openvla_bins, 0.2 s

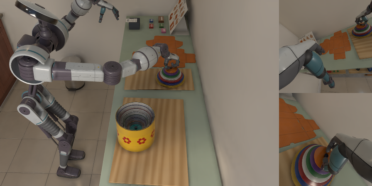R 248 -191 2115, 2 75 66, 90 -30 31, 13, tips 24 35 133, 26 82 135, 9 54 93. L -248 -595 2203, 2 75 66, -95 23 -23, 119, tips 21 14 152, 30 -130 154, 6 -130 154. Base. Camera 1373, -2 -75 -66

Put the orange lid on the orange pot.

128 129 129 128 128 128 27 128 128 128 128 128 128 128 128 128 128 128 128 128 128 128 255 128 128 128 128 128 128 128 128 128 128 128 128
